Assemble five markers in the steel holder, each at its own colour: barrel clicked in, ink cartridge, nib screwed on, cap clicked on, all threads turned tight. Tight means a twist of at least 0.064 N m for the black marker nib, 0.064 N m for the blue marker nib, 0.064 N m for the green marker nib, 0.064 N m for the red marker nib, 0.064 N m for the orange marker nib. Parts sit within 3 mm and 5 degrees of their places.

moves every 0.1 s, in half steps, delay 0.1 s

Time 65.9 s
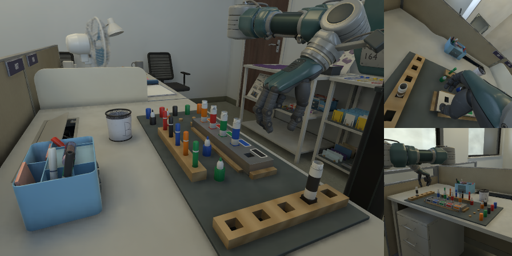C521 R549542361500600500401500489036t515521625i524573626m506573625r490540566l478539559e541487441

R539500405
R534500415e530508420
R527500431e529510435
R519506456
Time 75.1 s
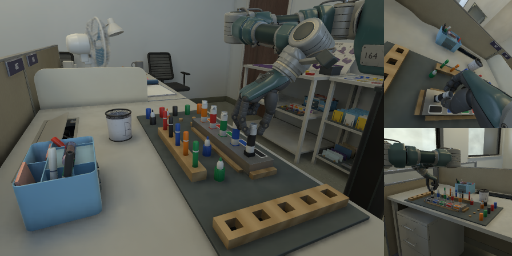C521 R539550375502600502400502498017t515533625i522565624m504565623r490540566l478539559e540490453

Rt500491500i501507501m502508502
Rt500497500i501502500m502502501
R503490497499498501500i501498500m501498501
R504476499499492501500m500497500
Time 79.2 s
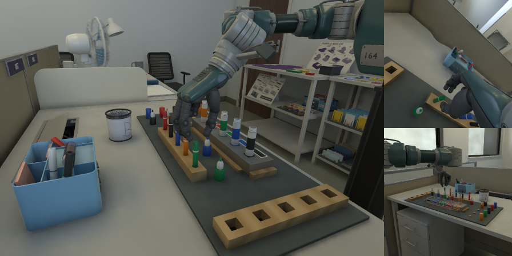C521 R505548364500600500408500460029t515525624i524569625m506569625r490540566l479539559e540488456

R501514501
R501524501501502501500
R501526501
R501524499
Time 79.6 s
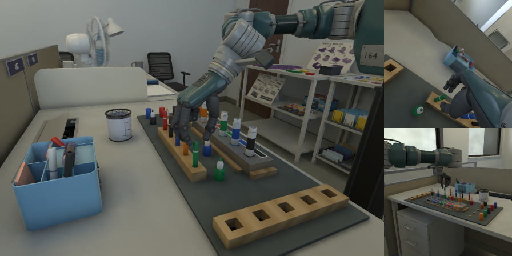C521 R505552365500600500408500461029t515525624i524569625m506569625r490540566l479539559e540490456

R501518499
hold
R503502500
hold
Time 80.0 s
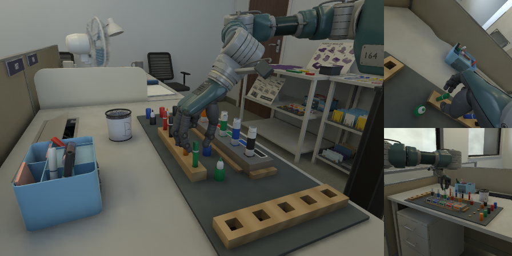C521 R505555365500600500408500461029t515525624i524569625m506569625r490540566l479539559e540492455

hold
Rt500504501i498497500m498497500
Rt500506501i498494499m498494498
Rt500507500i499494498
Rt501509499i499494498m499494497
Rt502509499i500494499m500494498
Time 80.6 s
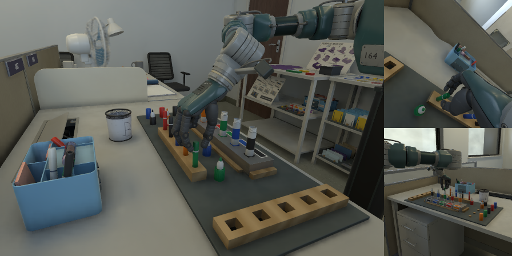C521 R505555365500600500408500461018t515530625i522564624m504564623r490540566l479539559e540492455

Rt502509499i500495499
Rt502509499i500495499m500495499
Rt501510497i499494498m500495498
Rt500512497
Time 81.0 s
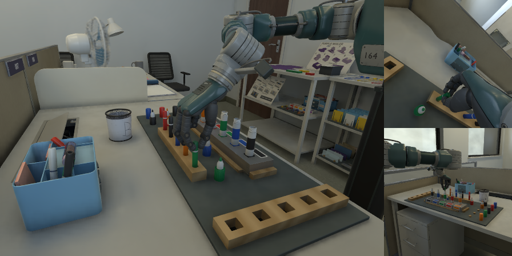C521 R505555365500600500408500461006t517538624i522559623m504559622r490540566l479539559e540492455

Rt500512496
Rt499513496
Rt499513495
R501496499t498514495
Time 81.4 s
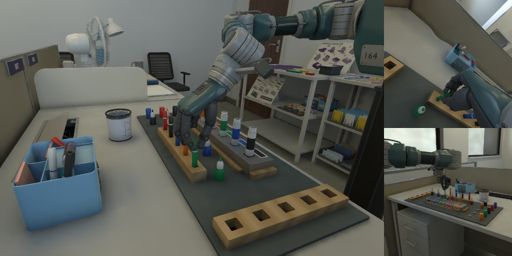C521 R505555365500600500408500461004t517540625i522559623m504558622r490540566l479539559e540492455

R503480500
R504460501
R510438510
R517428523
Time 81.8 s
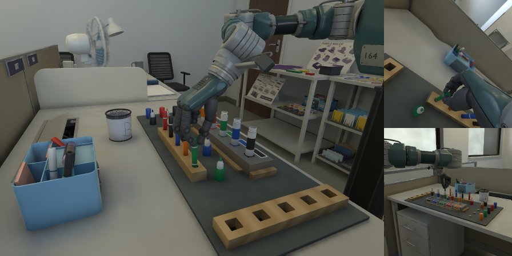C521 R505551365500600500408500461003t515540624i522559623m504559622r490540566l479539559e540490456

R527436547
R536450565
R543460575
R545464577
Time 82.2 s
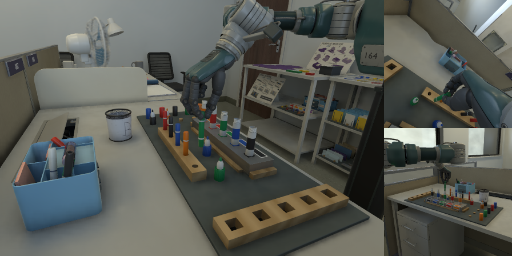C521 R509538374499600500408499461003t515541624i522559623m504559622r490540566l479539559e540483466

R543464575
R543464575
R543462575
R543464572
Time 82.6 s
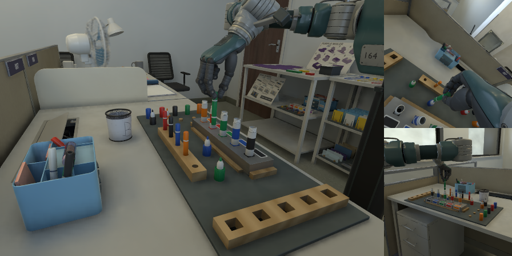C521 R518530390499600500408499461003t515541624i522559623m504559622r490540566l479539559e544480482

R536470562
R529478550
R520492531
R511506514
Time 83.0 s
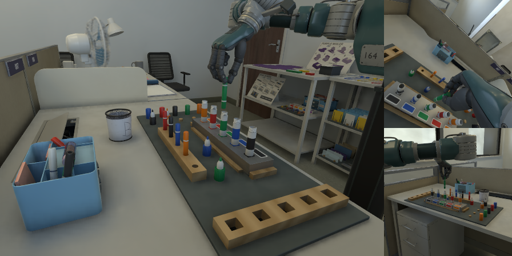C521 R526524403499600500408499461003t515541624i522559623m504559622r490540566l479539559e550478496

R506510503
R503506500
hold
hold
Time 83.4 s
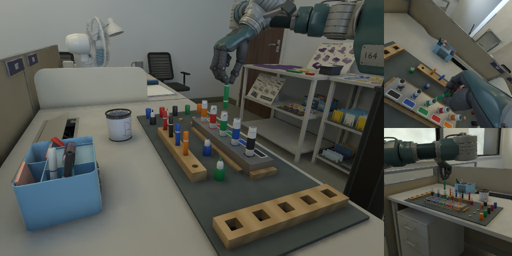C521 R527525405500600500408500461003t515541624i522559623m504559622r490540566l479539559e551478498

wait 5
R504504499501500501500
R506508500
R506510500501500504500
R504508499
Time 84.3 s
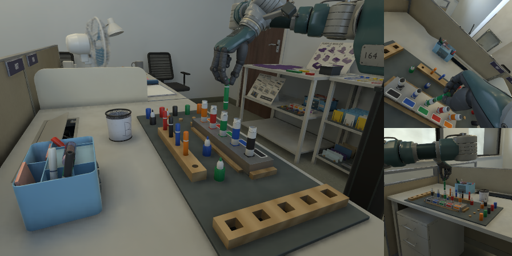C521 R527526405499600501408500461003t515541624i522559623m504559622r490540566l479539559e551479497

R504508499
R501508499
R501508499
R501508499
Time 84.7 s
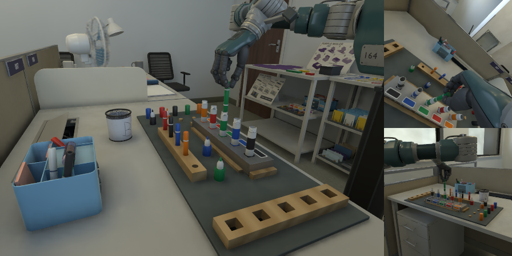C521 R527528405498600501408498461003t515541624i522559623m504559622r490540566l479539559e551480497

R503506500
hold
hold
hold
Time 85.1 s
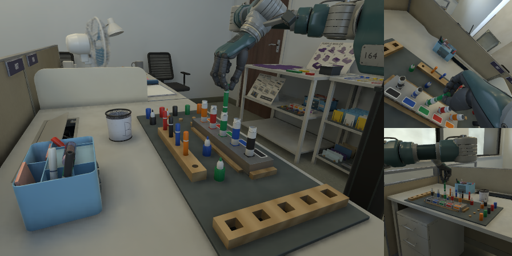C521 R527530406498600501408498461003t515541624i522559623m504559622r490540566l479539559e551480497

R503506497
R503514497
R503526500
R503532500
R503540500
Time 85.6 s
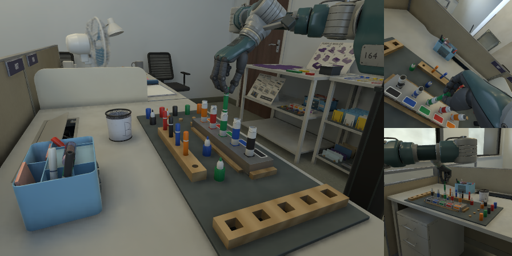C521 R527533406498600501408498461003t515541624i522559623m504559622r490540566l479539559e551482497

R503542497
R501542499
R501536499
R503528500
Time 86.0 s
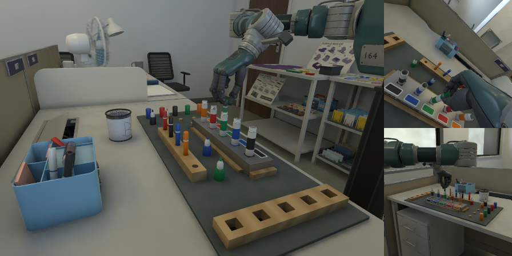C521 R527541406498600501408498461003t515541624i522559623m504560622r490540566l479539559e551485497

R504520499e500504500
Re500498500
R503502497
hold
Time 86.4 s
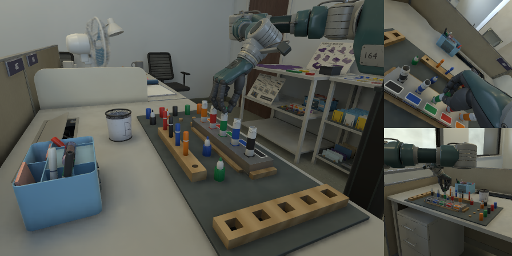C521 R527546406498600501408498461003t515541624i522559623m504559622r490540566l479539559e551487497

hold
Rt499505498i499496499m500496499
Rt500502499i500499499m500499499
Rt500499500i500501500m500501500
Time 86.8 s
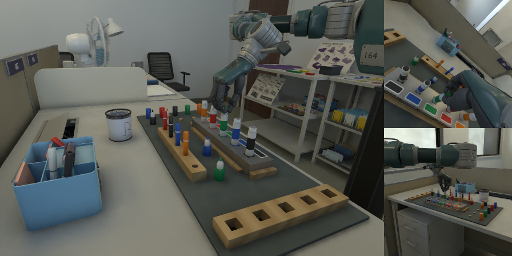C521 R527546405498600501408498461004t515540624i522559623m504559622r490540566l479539559e551487497

Rm500502500
Rt500499500i500502501m500502501
R503498500t500498499i500503500m500503500
R501486499t500492500i500507501m500508502
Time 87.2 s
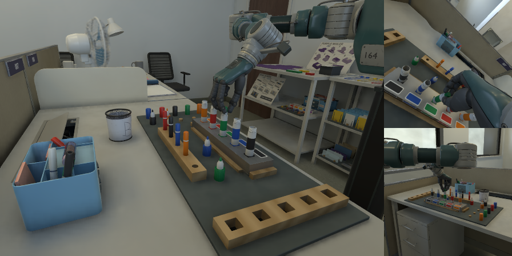C521 R527546405498600501408498461007t515538624i522560624m503561622r490540566l479539559e551487497

R499472499499500499500t500487500i501511501m501514503
R483458491m502510502
R465454484499498496500i501504501m502504501
R445476476i501499501m502498501
